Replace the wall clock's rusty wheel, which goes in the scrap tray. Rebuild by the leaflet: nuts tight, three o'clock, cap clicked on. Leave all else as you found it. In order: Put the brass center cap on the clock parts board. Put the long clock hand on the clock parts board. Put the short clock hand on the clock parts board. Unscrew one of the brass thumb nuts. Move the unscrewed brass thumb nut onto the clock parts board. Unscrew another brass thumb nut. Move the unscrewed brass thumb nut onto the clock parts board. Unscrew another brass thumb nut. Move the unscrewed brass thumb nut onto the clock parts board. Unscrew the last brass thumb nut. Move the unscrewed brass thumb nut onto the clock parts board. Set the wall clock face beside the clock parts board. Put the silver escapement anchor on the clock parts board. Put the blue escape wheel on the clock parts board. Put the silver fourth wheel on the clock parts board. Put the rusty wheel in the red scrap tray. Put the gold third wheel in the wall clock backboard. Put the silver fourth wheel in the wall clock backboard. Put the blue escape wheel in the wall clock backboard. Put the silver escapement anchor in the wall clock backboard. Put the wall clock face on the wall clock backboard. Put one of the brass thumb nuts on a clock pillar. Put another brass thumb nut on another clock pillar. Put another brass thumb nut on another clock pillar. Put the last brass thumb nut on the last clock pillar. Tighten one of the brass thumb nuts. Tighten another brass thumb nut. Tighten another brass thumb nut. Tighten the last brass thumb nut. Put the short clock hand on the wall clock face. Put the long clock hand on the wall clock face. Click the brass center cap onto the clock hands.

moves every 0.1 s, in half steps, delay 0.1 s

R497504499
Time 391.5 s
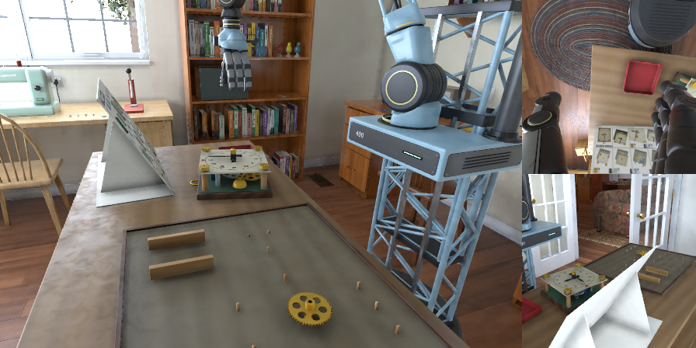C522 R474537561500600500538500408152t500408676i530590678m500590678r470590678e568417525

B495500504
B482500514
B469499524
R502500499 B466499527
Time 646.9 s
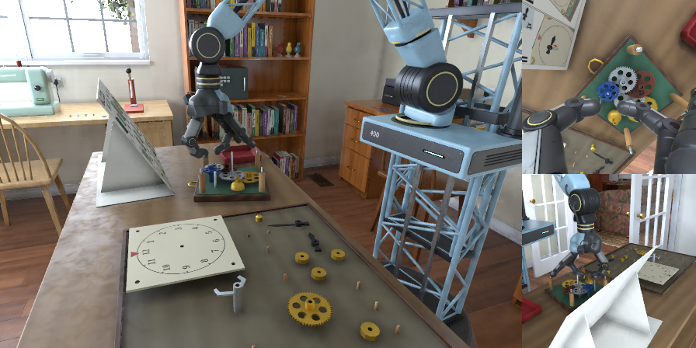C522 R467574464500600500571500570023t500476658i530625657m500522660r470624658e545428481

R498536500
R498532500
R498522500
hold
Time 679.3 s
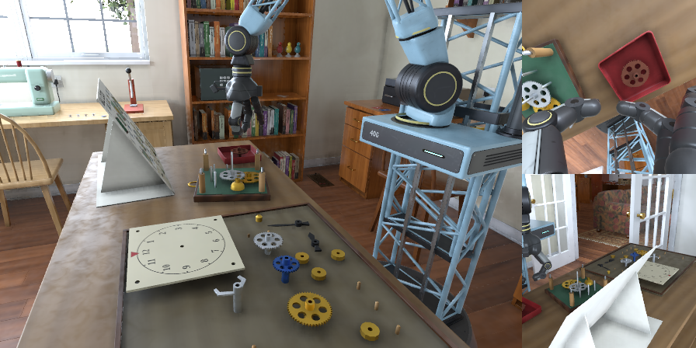C522 R486571510499600498528502596022t500476658i530622660m500521660r470625657e558419491

R519504383500502498500
R521504383500504498500i500503497
R521502385e545482477
R518504385500502500500
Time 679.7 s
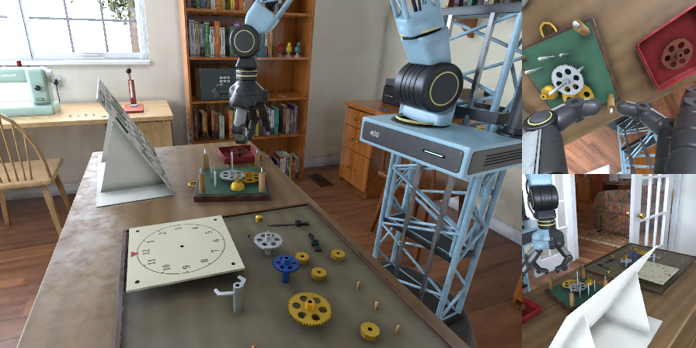C522 R491571486500600499531501595022t500476658i530621661m500522660r470625657e563417481

R518504387500502500500i500503497
R519504383498502500500
R520502385498504500500i500503497
R521502385i500503497
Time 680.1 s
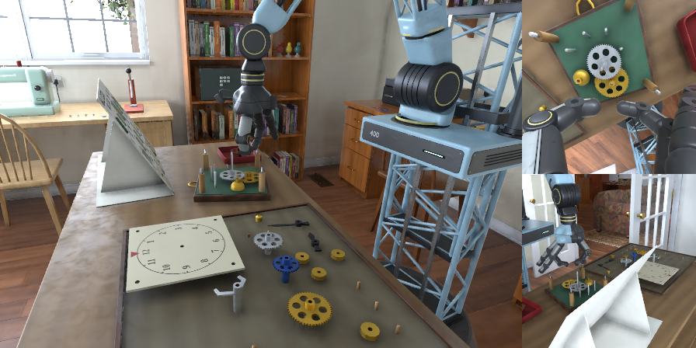C522 R496571461499600499533501595022t500476658i530619662m500522660r470625657e567417471

R521504383500502500500i500506495
R519504383500502498500
R519504385
R519502385498504500500
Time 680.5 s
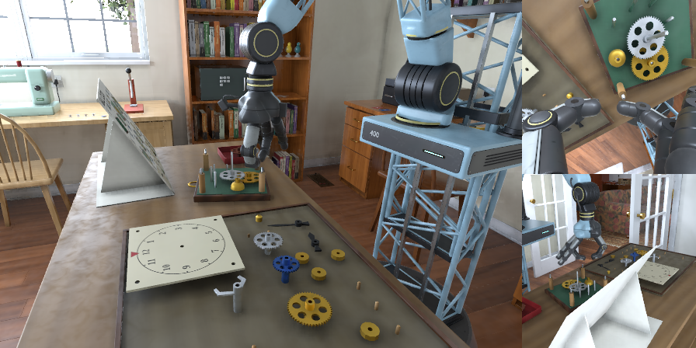C522 R500571437500600500534500594022t500476658i530623658m500522660r470625657e569418462

R519502385
R518502385500504500500
R519504385e524500471
R519504383498502500500
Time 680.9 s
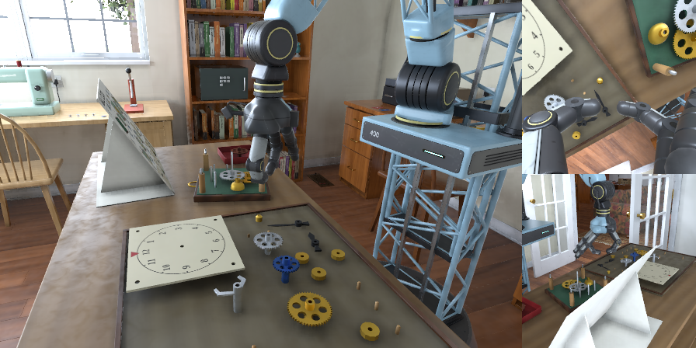C522 R504571417500600500537500593022t500476658i530624657m500522660r470625657e571420454

R518504385498502500500
R521504385500502500500
R521504383500504500500
R520502385
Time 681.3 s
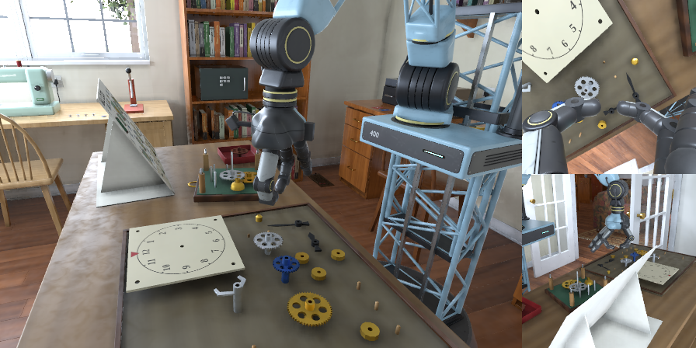C522 R509571394500600500538500592022t500476658i530624657m500522660r470625657e571424444

R519502385498502500500
R519504385498502500500
R518504385
R518504385500504500500e520516461
